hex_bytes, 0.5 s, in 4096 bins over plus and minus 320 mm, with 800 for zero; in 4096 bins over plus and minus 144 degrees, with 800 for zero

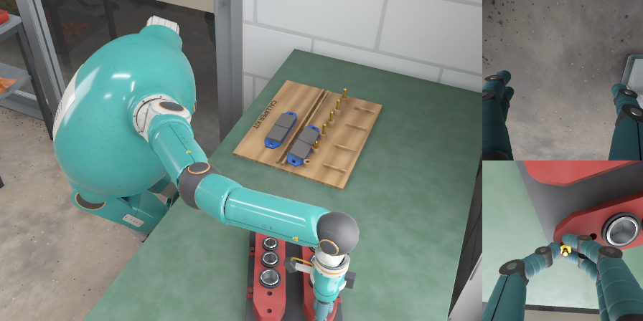R 156 894 535, 0 100 0, 29 0 96, 1, tips 0 -10 145, 12 8 146, -12 9 146. L -261 1595 1588, 0 100 0, 10 0 -100, 126, tips 0 75 145, 12 -74 147, -12 -74 147. Base. Camera 1812, 0 68 73, 100 0 0

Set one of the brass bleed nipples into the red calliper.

8128088028017FEB4CFFF800800800800800800800800800800800800800800800000800800800800800800800800800800800800
